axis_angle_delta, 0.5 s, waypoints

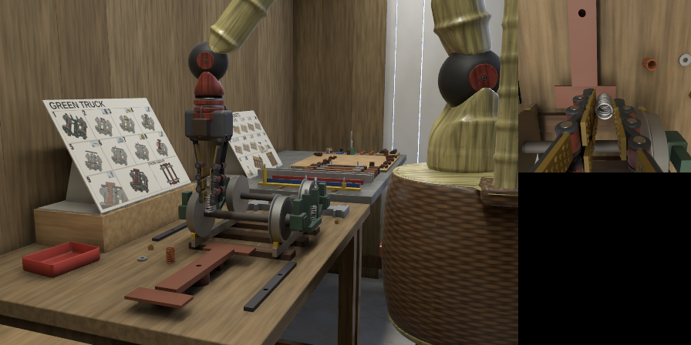R 543 185 153, 1 1 -100, 100 4 1, 18. Base. Camera 62 1103 364, 37 -92 -16, -93 -37 -1

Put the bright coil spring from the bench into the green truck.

position: -14.3 -14.6 5.6; rotation: -0.59 0.81 0.04 1.0; gripper: 1.0
base: 0.0 0.0 0.0
